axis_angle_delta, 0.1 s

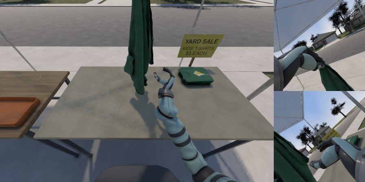R 540 -118 283, 87 48 14, 46 -88 14, 43, tips 13 12 104, 17 67 105, 4 68 105. L 628 -14 612, 64 -11 -76, -75 -34 -57, 0, tips 11 -34 105, 18 -40 105, 3 -42 106. Base. Head 0 41. Camera 132 -1 587, 68 0 -74, 0 -100 0

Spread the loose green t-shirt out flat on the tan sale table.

right position: 1.5 1.9 0.1; rotation: 0.45 0.16 -0.88 3.4; gripper: 4.4; thumb: 0.0 -0.1 0.0; index: 0.0 0.0 0.1; middle: 0.0 -0.1 0.0
left position: 0.0 0.0 0.0; thumb: 0.8 -3.7 -2.3; index: -0.4 2.3 -1.4; middle: 0.1 1.4 -0.9
base: 0.0 0.0 0.0
